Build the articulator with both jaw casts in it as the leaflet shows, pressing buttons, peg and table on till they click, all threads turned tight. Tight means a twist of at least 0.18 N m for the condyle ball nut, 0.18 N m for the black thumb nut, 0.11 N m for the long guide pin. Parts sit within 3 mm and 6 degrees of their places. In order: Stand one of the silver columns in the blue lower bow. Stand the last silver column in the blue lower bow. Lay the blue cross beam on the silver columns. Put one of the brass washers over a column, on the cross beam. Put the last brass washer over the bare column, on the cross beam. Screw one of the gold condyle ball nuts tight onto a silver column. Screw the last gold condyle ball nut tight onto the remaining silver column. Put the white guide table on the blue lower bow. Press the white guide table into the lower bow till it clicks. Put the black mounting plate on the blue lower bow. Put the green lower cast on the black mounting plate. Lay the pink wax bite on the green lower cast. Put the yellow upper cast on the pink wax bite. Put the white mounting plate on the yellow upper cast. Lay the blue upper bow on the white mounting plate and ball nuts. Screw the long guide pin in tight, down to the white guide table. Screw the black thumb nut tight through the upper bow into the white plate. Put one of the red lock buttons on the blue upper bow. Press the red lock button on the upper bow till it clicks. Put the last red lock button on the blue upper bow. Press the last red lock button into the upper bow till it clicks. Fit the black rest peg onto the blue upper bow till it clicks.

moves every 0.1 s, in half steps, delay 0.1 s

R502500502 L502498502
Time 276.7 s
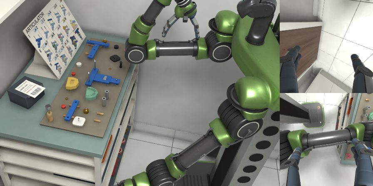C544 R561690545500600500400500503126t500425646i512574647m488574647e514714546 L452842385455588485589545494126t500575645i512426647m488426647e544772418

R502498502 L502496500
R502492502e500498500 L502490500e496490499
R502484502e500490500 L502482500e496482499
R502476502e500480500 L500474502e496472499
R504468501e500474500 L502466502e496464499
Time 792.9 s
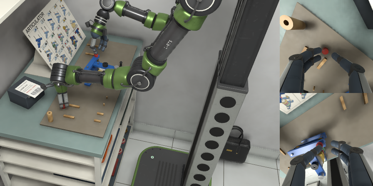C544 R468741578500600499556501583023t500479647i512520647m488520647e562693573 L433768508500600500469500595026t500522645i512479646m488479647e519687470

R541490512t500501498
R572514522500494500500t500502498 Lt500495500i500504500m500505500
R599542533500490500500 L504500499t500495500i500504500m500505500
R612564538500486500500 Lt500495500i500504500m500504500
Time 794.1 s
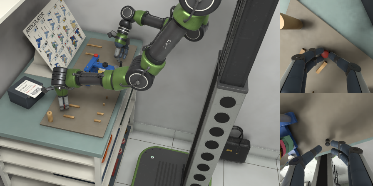C544 R496760588500600499545501589022t500480645i512519646m488519647e582694567 L434772508500600500469500595010t500513644i512485646m488487646e518687470

hold
hold
hold
L502482502
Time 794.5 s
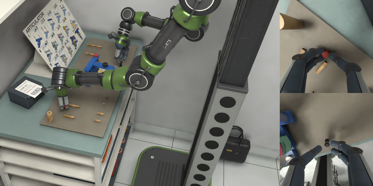C544 R497761588500600500545500589022t500480645i512519646m488519647e582694567 L434772508500600500469500595010t500514644i512485646m488487646e518687470

L506464507
L517438523500502500500
L532418544500506500500
L545400568500508500500
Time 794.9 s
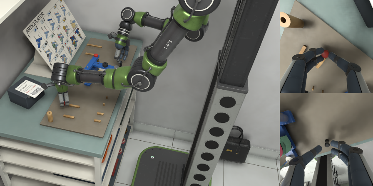C544 R496761588500600500545500589022t500480645i512519646m488519647e582694567 L435766510500600500469500595010t500514644i512485646m488487646e520688470

L555390589500510500500
L564390603500510500500
L570396610500510500500
L574408617500510500500
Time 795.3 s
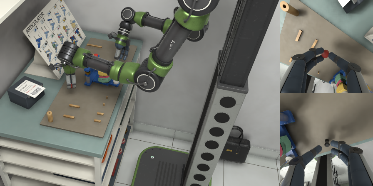C544 R497761588500600500545500589022t500480645i512519646m488519647e582694567 L443749524499600500474500597010t500514644i512485646m488487646e526690472

L576424619500510500500
L573452614500508498500
L564478601500506498500
L549500578
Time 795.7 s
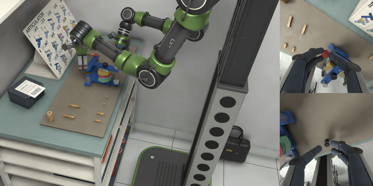C544 R497761588500600500545500589022t500480645i512519646m488519647e582694567 L454738542500600499479501598010t500514644i512485646m488487646e529690477

L535512552502504500500
L520512527
L510508510
hold
